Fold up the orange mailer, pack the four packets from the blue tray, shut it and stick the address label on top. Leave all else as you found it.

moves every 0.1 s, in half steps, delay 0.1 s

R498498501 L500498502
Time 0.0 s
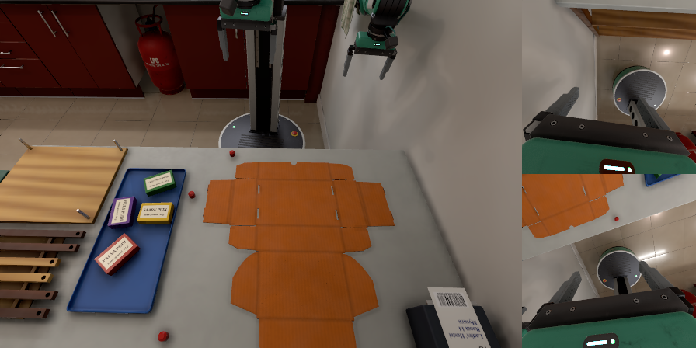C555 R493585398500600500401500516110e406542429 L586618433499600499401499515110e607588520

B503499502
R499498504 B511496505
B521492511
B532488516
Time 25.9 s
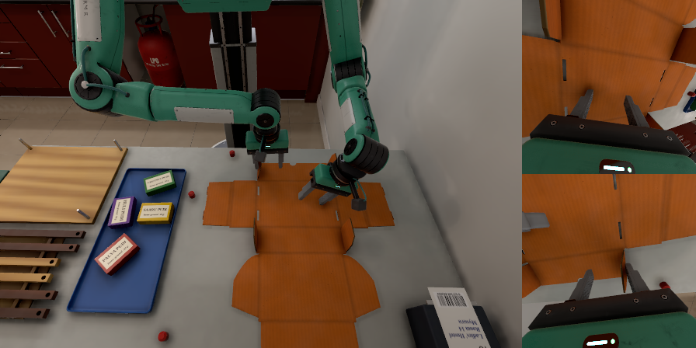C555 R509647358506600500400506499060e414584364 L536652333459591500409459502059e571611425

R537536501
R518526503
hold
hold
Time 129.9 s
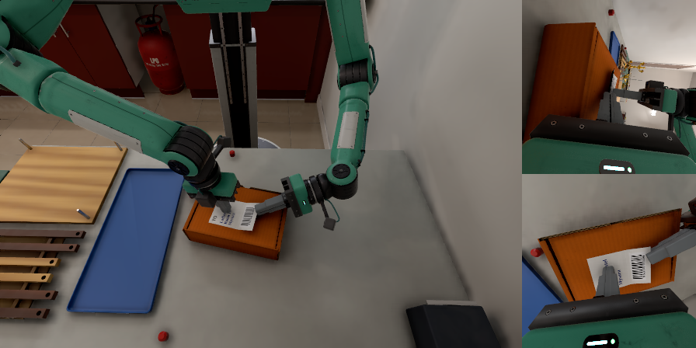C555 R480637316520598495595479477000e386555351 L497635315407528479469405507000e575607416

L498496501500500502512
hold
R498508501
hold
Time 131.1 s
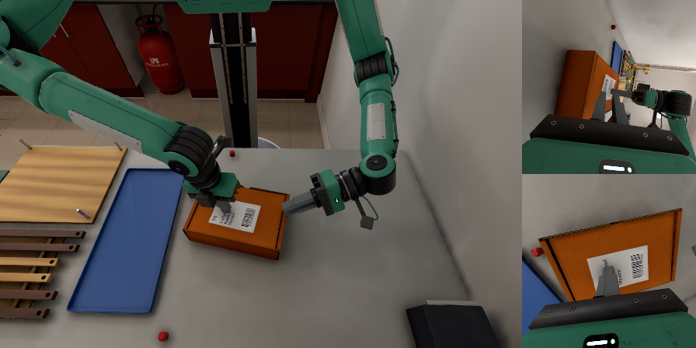C555 R480637316520598496595480477000e386555351 L514626311411540480458409504012e587600413

R554500489 L494480507509500455500
R533520494 L499490504
R508524500
R500512502 L497498503500500500500
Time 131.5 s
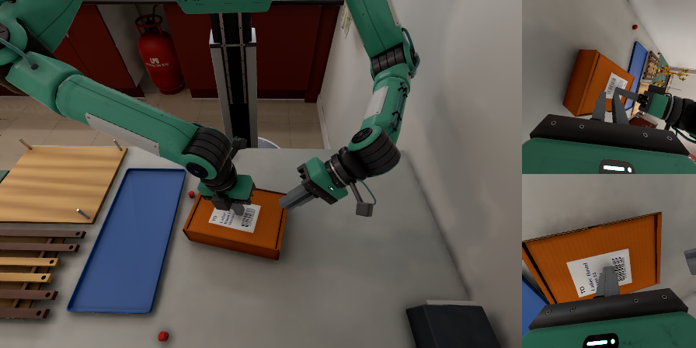C555 R489637314520598496595480477000e395556349 L513622312427566483433426499012e593592406

hold
hold
R500502502
R500488502
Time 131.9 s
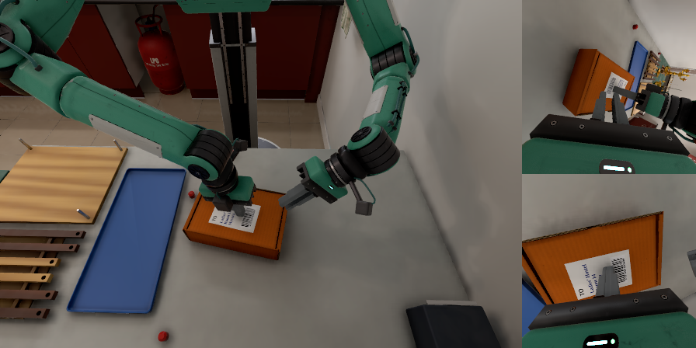C555 R489638314520598495595479477000e395557349 L513622312427566483433426499012e593592407

R519480499
R550480490
R556498490
R532522496
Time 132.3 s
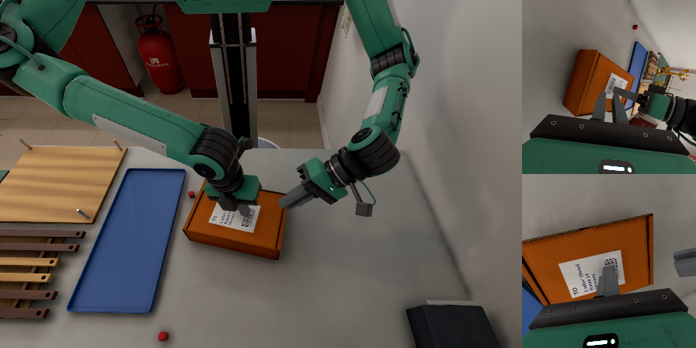C555 R494635312520598496595479477000e400556348 L513622312427566483433426499012e593592407

R506528500
R498514501
R496512501
hold
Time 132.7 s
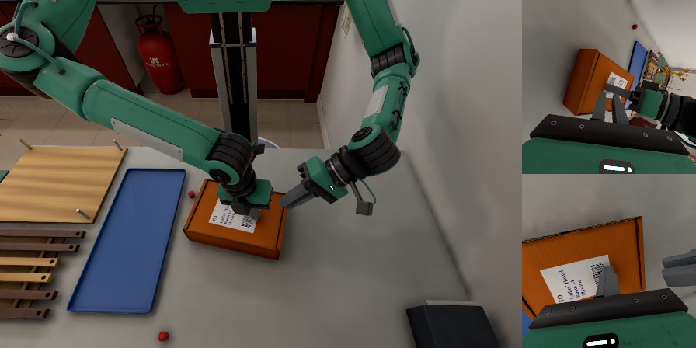C555 R499638312520598495595479477000e405558348 L513622312427566483433426499012e593592407

hold
hold
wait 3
L496498501
hold
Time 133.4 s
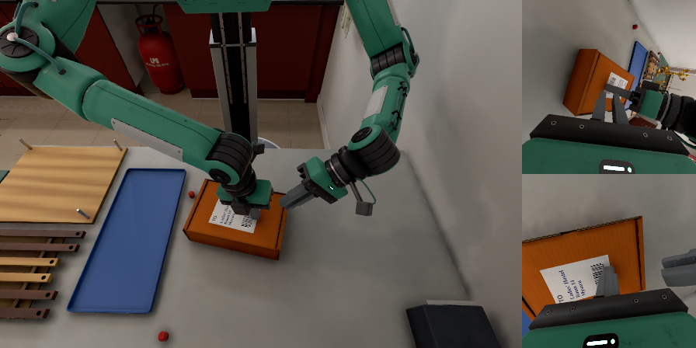C555 R499638312520598496595479477000e405558348 L513622312427566483433425499012e593592406

hold
hold
R496472501500500500540e496480493 L517470496500500500540
R491434502500500500540 L535444492500500500540
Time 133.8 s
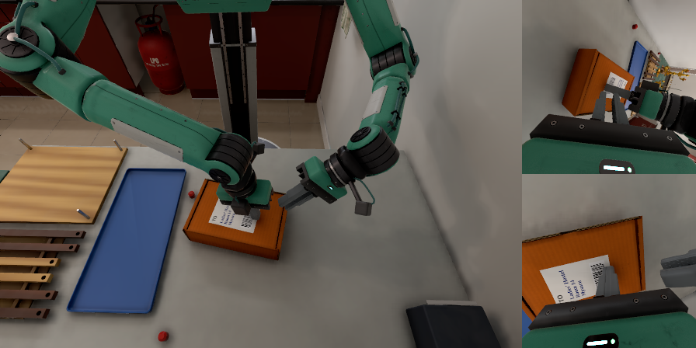C555 R499637312520598496595479477000e405558348 L513622312427566483433425499012e593592406

R476416506498500500540 L526454496500500500540
R455422515500500500539 L507482504500502500523
R435430519500500500500
R427438519
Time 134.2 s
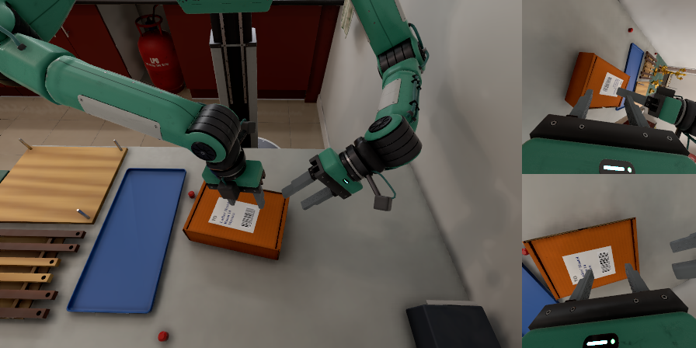C555 R493621313520598495595479477060e397549346 L518614311426566483433425500060e596589406

R425440518
R432444518
R458464512
R484486506
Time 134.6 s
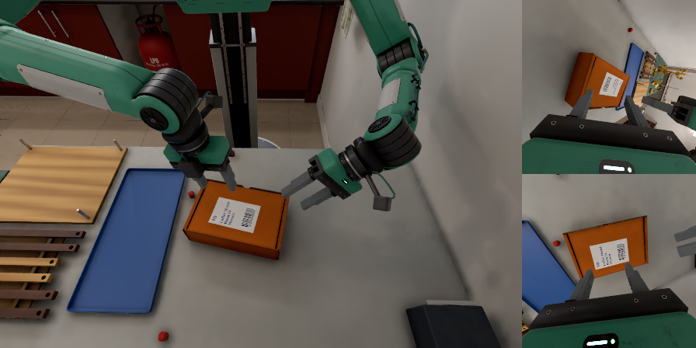C555 R478609316520598495595479477060e381542349 L518614311427566483433425500060e596589405

hold
hold
hold
hold
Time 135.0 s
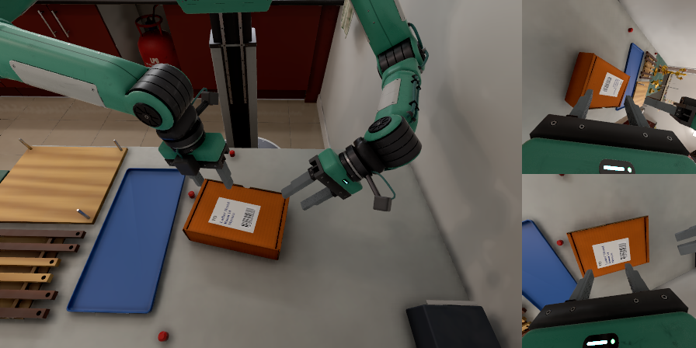C555 R477609317520598495595479477060e379541349 L518614311426566483433425500060e596589405

R497498503
L499498504
hold
hold
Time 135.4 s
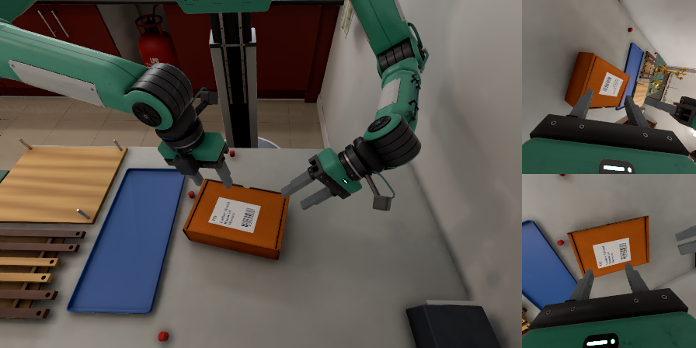C555 R477609317520598495595479477060e379541349 L518614311427566483433425500060e596589406

hold
hold
hold
hold
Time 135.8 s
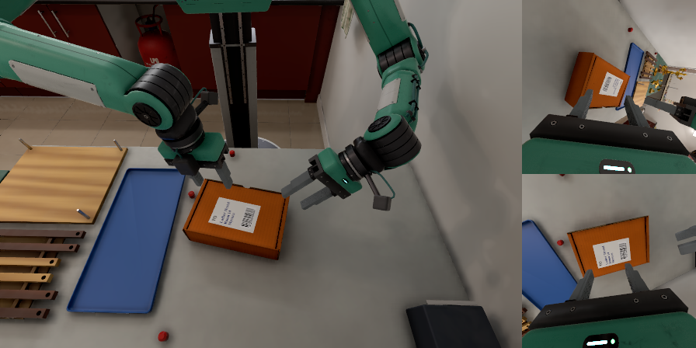C555 R477609317520598495595479477060e379541349 L518614311427566483433425500060e596589406

hold
hold
hold
hold
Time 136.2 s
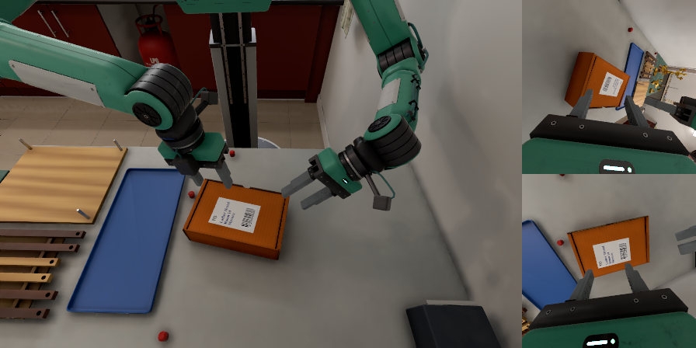C555 R477609317520598495595479477060e379541349 L518614311427566483433425500060e596589406

done
